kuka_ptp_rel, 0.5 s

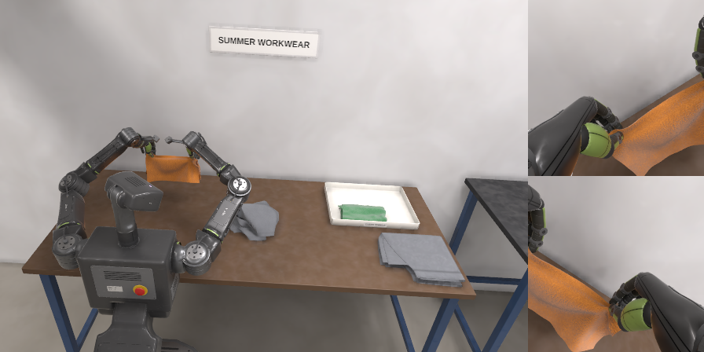R joints 112 26 -81 76 69 -76 52, 632 -98 267, 24 9 -97, 97 2 25, 0, tips 19 50 120, 21 62 126, 4 52 123, -12 52 121, -28 54 109. L joints 103 22 -65 74 58 -84 47, 640 94 264, 24 -10 -97, -97 2 -24, 0, tips 16 -45 122, 20 -60 125, 4 -58 124, -12 -54 122, -28 -56 110. Torso joints 240. Base. Camera -955 -434 1154, 85 0 -52, 3 -100 5

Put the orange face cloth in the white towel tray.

SET_base({forward -0.7, left -121.8, turn_left 0.03})
